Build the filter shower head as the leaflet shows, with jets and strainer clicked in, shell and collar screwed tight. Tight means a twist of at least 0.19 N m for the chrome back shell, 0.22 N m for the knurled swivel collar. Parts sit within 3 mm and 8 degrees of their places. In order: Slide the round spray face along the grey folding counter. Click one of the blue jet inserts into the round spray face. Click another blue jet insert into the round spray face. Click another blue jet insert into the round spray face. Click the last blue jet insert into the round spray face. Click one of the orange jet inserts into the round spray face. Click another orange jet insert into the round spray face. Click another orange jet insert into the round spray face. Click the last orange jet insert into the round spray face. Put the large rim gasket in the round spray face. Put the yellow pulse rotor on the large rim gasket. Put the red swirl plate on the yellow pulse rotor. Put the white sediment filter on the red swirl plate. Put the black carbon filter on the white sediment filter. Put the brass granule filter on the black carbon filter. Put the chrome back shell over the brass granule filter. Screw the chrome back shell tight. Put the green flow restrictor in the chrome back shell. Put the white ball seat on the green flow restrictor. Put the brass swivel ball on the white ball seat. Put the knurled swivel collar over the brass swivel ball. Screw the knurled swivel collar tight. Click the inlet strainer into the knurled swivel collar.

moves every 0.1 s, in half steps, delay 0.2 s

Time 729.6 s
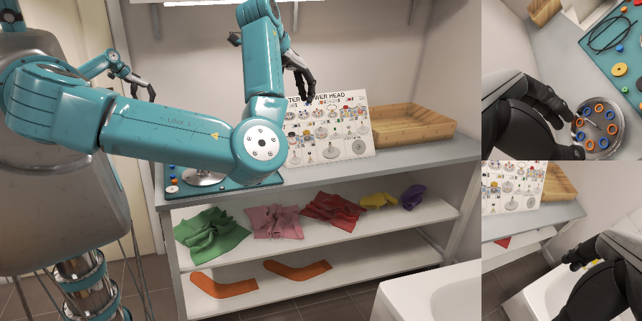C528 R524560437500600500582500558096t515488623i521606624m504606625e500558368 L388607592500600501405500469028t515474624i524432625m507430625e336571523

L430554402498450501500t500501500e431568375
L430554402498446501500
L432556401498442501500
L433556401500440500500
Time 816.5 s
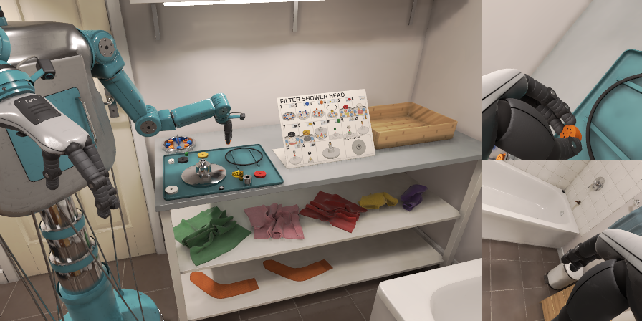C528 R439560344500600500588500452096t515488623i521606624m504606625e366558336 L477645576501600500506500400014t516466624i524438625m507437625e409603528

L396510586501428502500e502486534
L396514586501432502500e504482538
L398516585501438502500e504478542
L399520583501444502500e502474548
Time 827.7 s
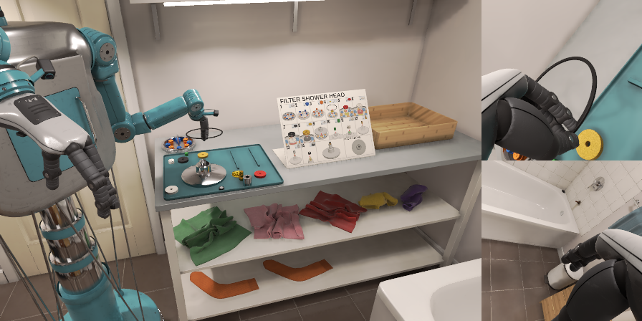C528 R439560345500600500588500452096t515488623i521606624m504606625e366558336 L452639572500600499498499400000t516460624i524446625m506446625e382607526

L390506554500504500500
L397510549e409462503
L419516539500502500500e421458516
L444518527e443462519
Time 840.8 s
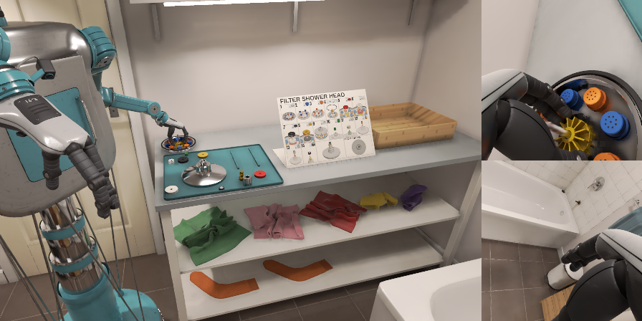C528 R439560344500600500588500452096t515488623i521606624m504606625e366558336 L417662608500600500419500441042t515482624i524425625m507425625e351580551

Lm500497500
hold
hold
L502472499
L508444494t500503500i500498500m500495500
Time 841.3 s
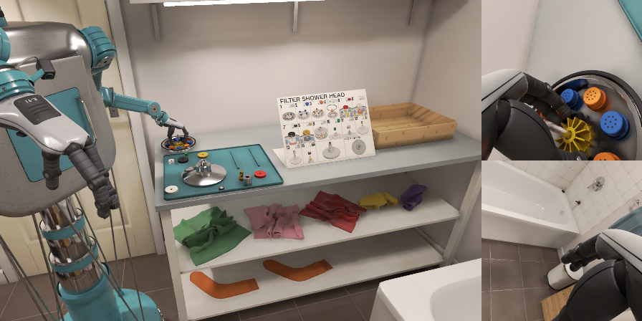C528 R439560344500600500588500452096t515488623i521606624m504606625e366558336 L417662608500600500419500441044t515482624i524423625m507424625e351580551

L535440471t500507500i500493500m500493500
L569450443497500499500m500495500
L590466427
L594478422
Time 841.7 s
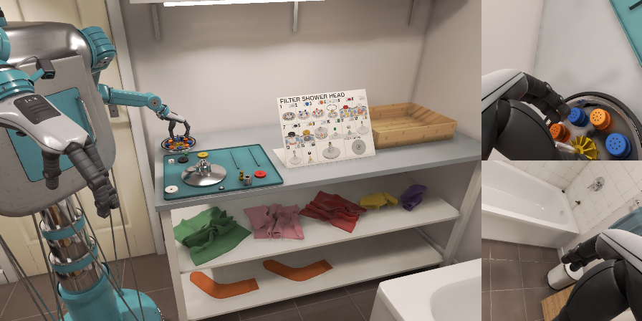C528 R439560345500600500588500452096t515488623i521606624m504606625e366558336 L422652604500600500419500441053t515486624i524419625m507418625e348578551

L596486422500502500500
L598490421
L597494419
L598496421500502500500
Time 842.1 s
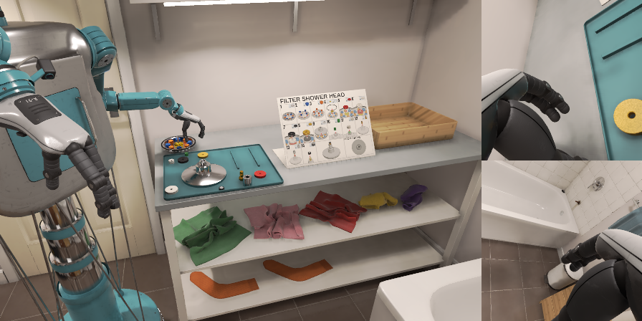C528 R439560345500600500588500452096t515488623i521606624m504606625e366558336 L442647588500600500419500441057t515489624i524417625m507417625e355587547

L598498421
L597502419
L597502419500502500500
L598504421
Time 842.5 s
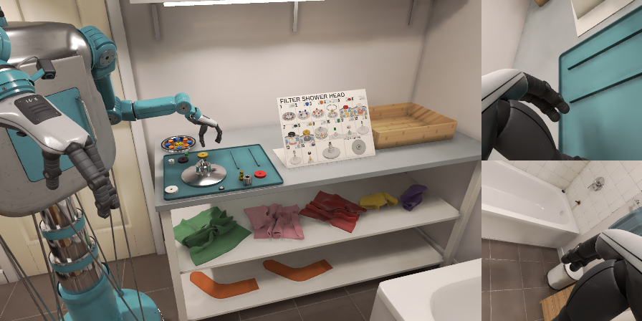C528 R439560345500600500588500452096t515488623i521606624m504606625e366558336 L463647571500600500418500442057t515489624i524417625m507417625e370596543

L598506421500502500500
L595508420
L595508420
L595512420500502500500
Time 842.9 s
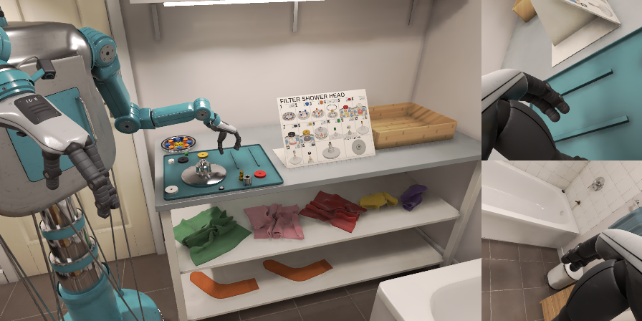C528 R439560345500600500588500452096t515488623i521606624m504606625e366558336 L484648554500600500418500443057t515489624i524417625m507417625e389603536

L594516422
L588520428
L569524443
L548526461
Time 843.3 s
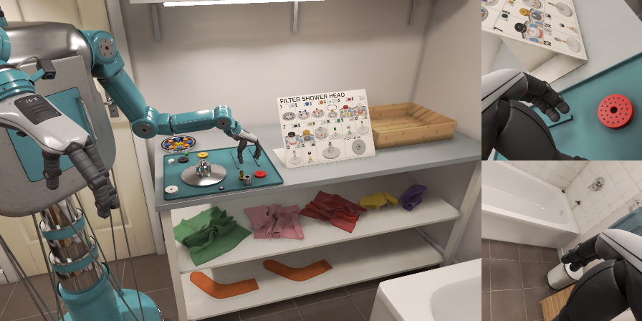C528 R439560344500600500588500452096t515488623i521606624m504606625e366558336 L502650539499600500418499443057t515489624i524417625m507417625e409604526

L524518480
L506506493
hold
hold
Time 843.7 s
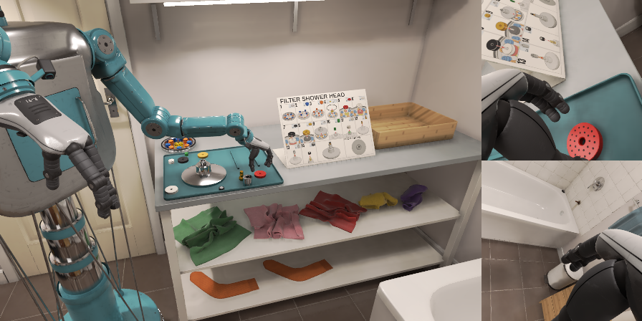C528 R439560344500600500588500452096t515488623i521606624m504606625e366558336 L513655530499600500418499443057t515489624i524417625m507417625e420601519

hold
L499514503
L499528503
L499530503
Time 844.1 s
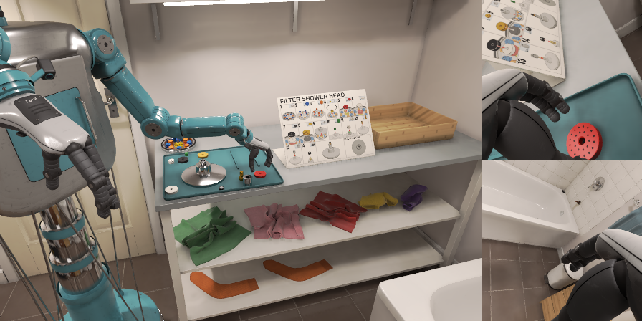C528 R439560344500600500588500452096t515488623i521606624m504606625e366558336 L513655530500600500417500444057t515489624i524417625m507417625e419602519

L500526500
L500522500
L499516498
L500508500
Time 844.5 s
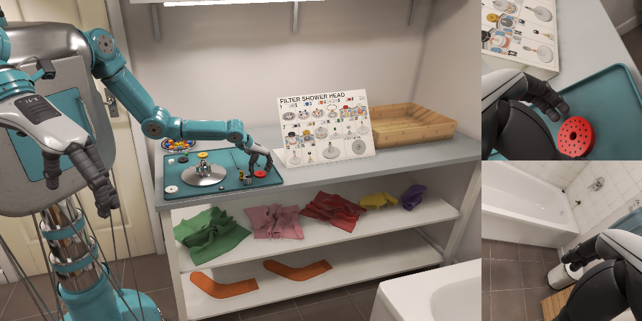C528 R439560344500600500588500452096t515488623i521606624m504606625e366558336 L513661530500600500417500444057t515489624i524417625m507417625e420601518

L500504500
hold
Lt500496500i500503500m500502501
Lt500493500i500505500m500505500
L500502500500500500500i500505500
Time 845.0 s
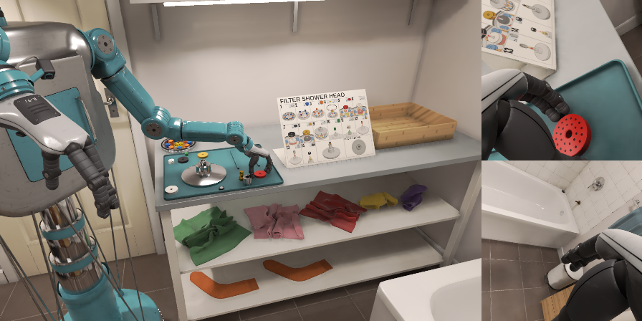C528 R439560344500600500588500452096t515488623i521606624m504606625e366558336 L513663530500600500417500444057t515489624i524417625m507417625e420601518

Lt500495500i500505500m500505500
Li500505500m500504500
Lt500496500i500505500m500504500
Li500505500m500505500
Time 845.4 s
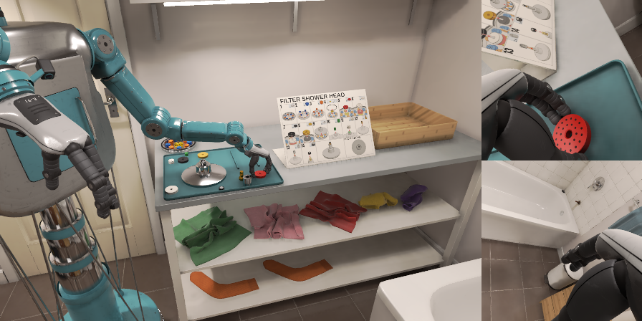C528 R439560344500600500588500452096t515488623i521606624m504606625e366558336 L513662530500600500417500444047t515484624i524422625m507422625e420601518

Lt500501500i500499500
Lt501496500i500501500m500501500
Lt501490498i499504499m500502499
Lt501483498i499507499m500505499
Lt501483497i499508499m500506498
Lt501484497i499509499m500508498
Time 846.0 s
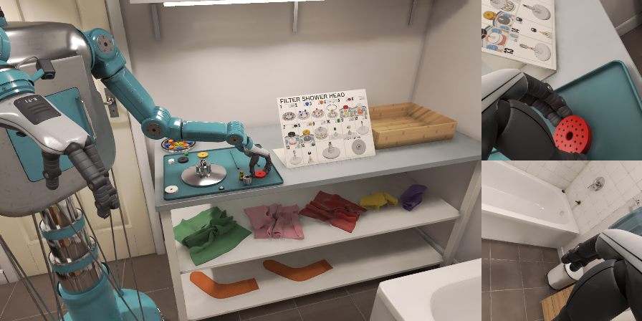C528 R439560344500600500588500452096t515488623i521606624m504606625e366558336 L513662530500600500417500444043t515484625i524425625m507425625e420601518

Lt501484497
hold
hold
L495474502
L489446509
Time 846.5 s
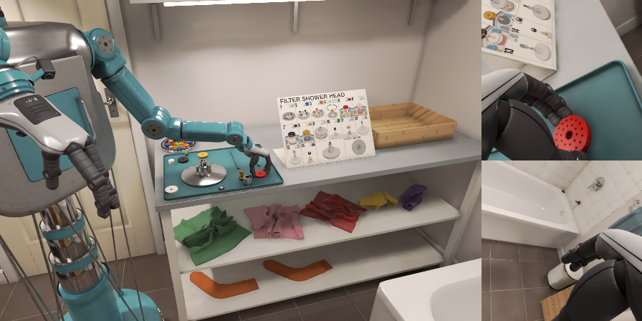C528 R439560344500600500588500452096t515488623i521606624m504606625e366558336 L513662530500600500417500444041t515482624i524426625m507426625e420601518

L464432532
L435436556
L416448571
L409460576
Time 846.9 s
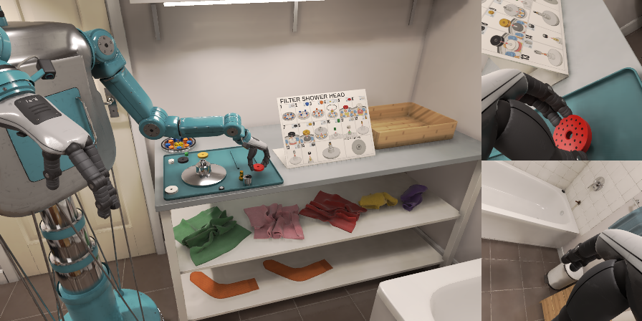C528 R439560344500600500588500452096t515488623i521606624m504606625e366558336 L509653533500600500418500443041t515482624i524426626m507426625e415603521

L406470578
L405478580500498500500
L403482581e408482548
L403486581
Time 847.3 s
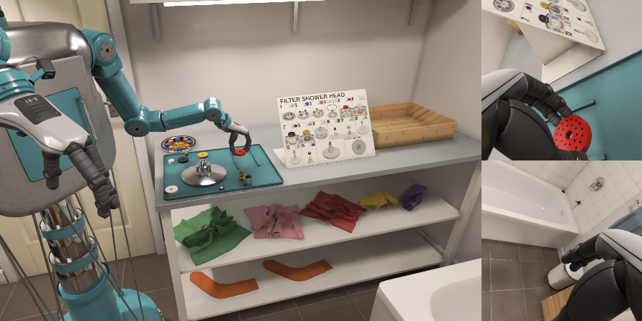C528 R439560345500600500588500452096t515488623i521606624m504606625e366558336 L493645546501600500417500444041t515482624i524426626m507426625e397604532

L403488581
L403492581
L403494581501498502500
L403496581
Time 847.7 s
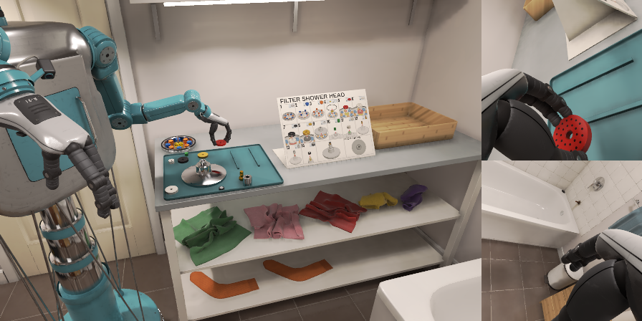C528 R439560345500600500588500452096t515488623i521606624m504606625e366558336 L472641564501600500418501443041t515482624i524426626m507426625e378599541

L403498581500498500500
L403500581
L403504581500498500500
L403508581
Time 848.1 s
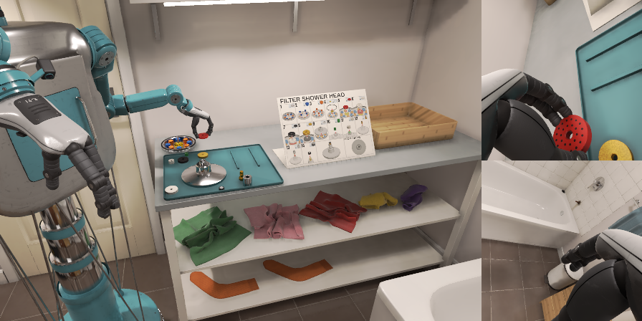C528 R439560345500600500588500452096t515488623i521606624m504606625e366558336 L449640583501600500418500442041t515482624i524426626m507426625e360591545

L406510579
L411514575
L428520559
L450524540500498500500
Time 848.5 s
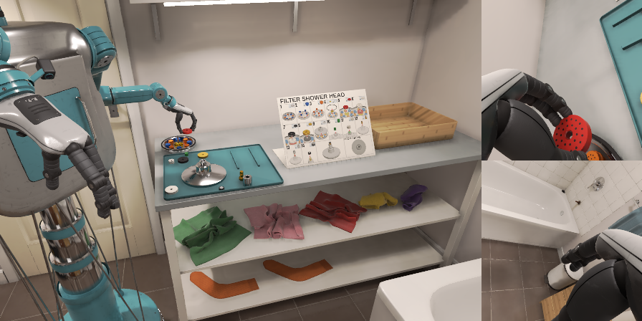C528 R439560344500600500588500452096t515488623i521606624m504606625e366558336 L431641598501600500419500442041t515482624i524426626m507426625e349581548

L476518520
hold
L500500500501500502500
hold
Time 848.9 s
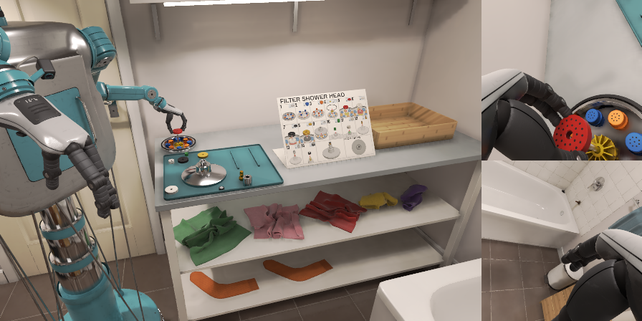C528 R439560345500600500588500452096t515488623i521606624m504606625e366558336 L417645609501600500419500441041t515482624i524426626m507426625e346577550

hold
L501508497
L500514496
L499518498
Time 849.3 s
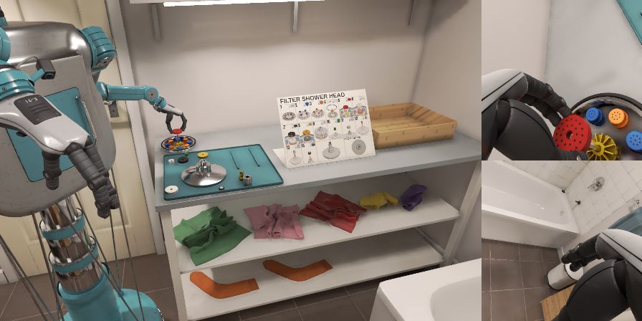C528 R439560345500600500588500452096t515488623i521606624m504606625e366558336 L417645609500600500419500441041t515482624i524426626m507426625e346577550

L499518498
L500528500
L500538500
L500544500t500484497i499509498
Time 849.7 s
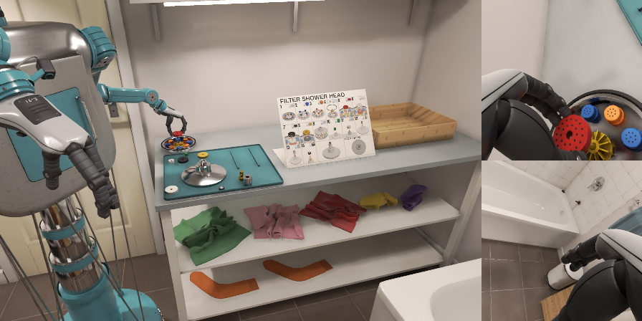C528 R439560344500600500588500452096t515488623i521606624m504606625e366558336 L417648609500600500419500441041t515482624i524426626m507426625e347579549

L500542500
L500530500
L502514499
L500506500
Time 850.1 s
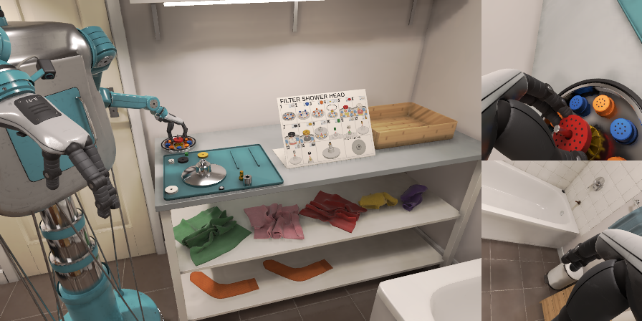C528 R439560345500600500588500452096t515488623i521606624m504606625e366558336 L417656609500600500419500441041t515482624i524426625m507426625e350582549

hold
L500500500
hold
hold
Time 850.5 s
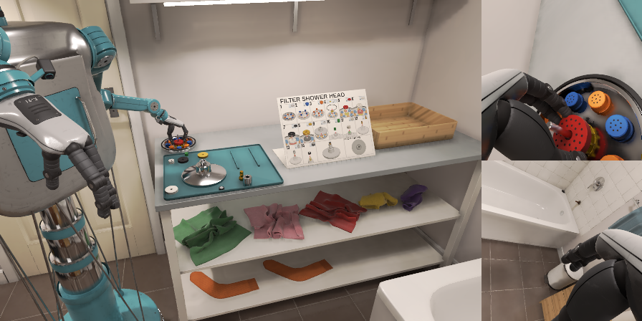C528 R439560344500600500588500452096t515488623i521606624m504606625e366558336 L417659609500600500419500441041t514482624i524426625m507426625e351583549

Lt500492499i499504499m500504499
Lt501500500i500501500m500501500
Lt500501500i500499500m500499500
Lt500501500i500498500m500498500
Lt500501500i500497500m500497500
Lt500502500i500497500m500497500
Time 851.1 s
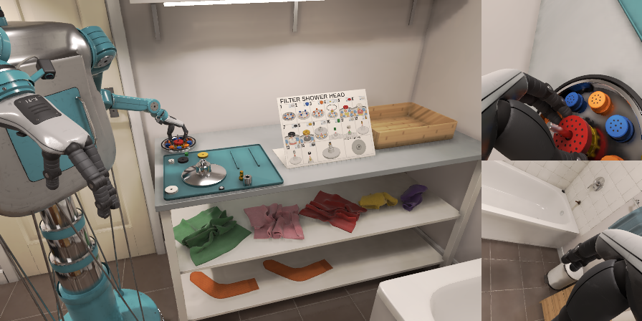C528 R439560345500600500588500452096t515488623i521606624m504606625e366558336 L417659609500600500419500441044t515484624i524425625m507425625e351583549

Lt500503500i500497500m500497500
Li500497500
Lm500498500
hold
Lt501500500
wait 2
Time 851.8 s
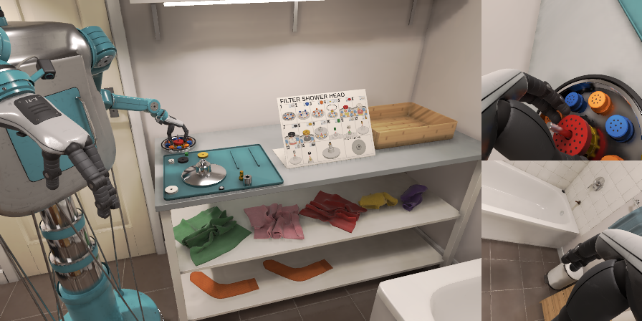C528 R439560344500600500588500452096t515488623i521606624m504606625e366558336 L417659609500600500419500441052t515487624i524420625m507420625e351583549

L502476484500506500500t500503500i500497500m500497500
L503454463500514500500
L506448430500526500500
L509456399500540500500
L512470381500552500500
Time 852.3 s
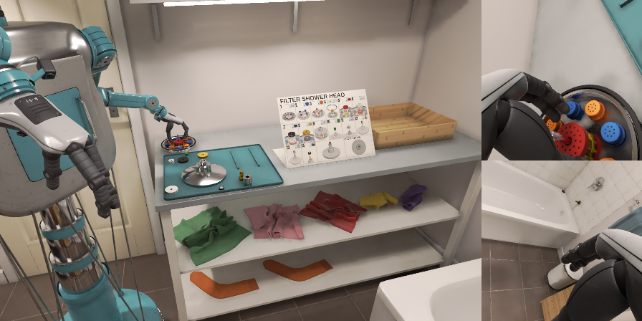C528 R439560345500600500588500452096t515488623i521606624m504606625e366558336 L418653604500600500415500447057t515489624i524417625m507417625e348581548

L511480374498560501500e465470490
L512488372497566499500
L512494372497570499500
L512498372498572501500
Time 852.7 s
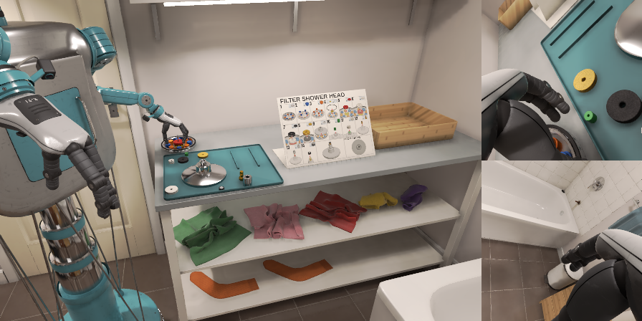C528 R439560344500600500588500452096t515488623i521606624m504606625e366558336 L420647582500600501403500477058t515490624i524417625m507417625e338574544

L514502371498572501500
L514506371497572499500
L512508372498572501500
L512510372498568501500e539520524
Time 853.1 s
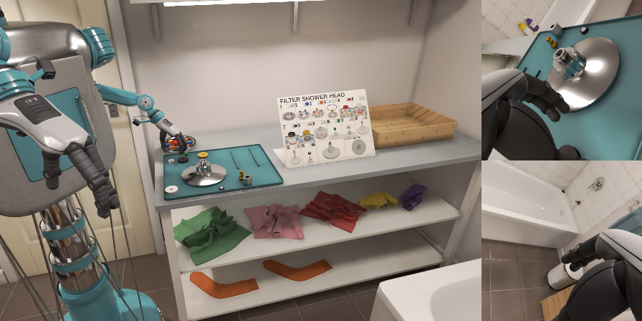C528 R439560345500600500588500452096t515488623i521606624m504606625e366558336 L423647551500600501406500534058t515490624i524417625m507417625e337570547

L512514372498562501500e539546500
L513518373498554501500e541558488
L513522382498546501500e546554490
L509526408498532501500e540544491
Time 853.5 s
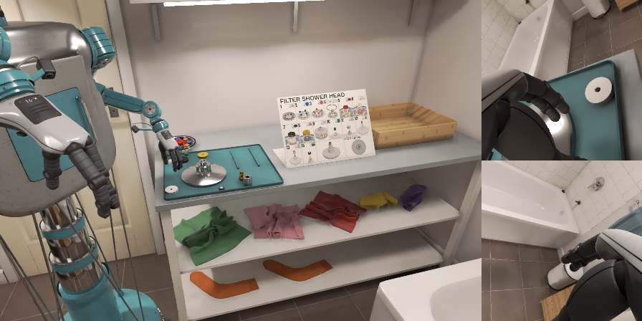C528 R439560345500600500588500452096t515488623i521606624m504606625e366558336 L425649524500600501432500573058t515490624i524417625m507417625e344574551

L507526438500518500500
L503518468
L500506489497502499500
hold
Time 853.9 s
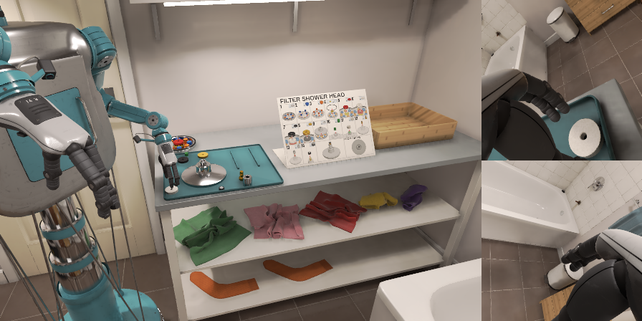C528 R439560345500600500588500452096t515488623i521606624m504606625e366558336 L427655507500600501448499586058t515490624i524417625m507417625e352584548

L501500502500500500500
hold
hold
hold
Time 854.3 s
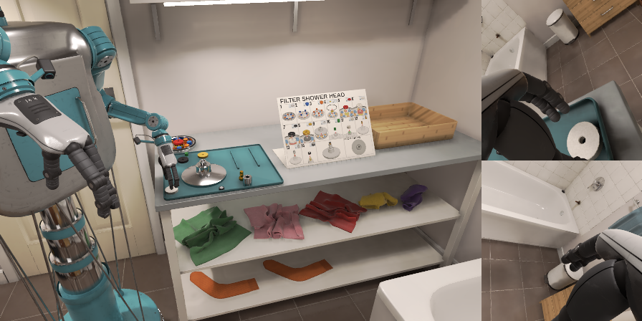C528 R439560345500600500588500452096t515488623i521606624m504606625e366558336 L427655506500600500448500586058t515490624i524417625m507417625e352585547

L499512498
L499526498
L499530498
L500526500
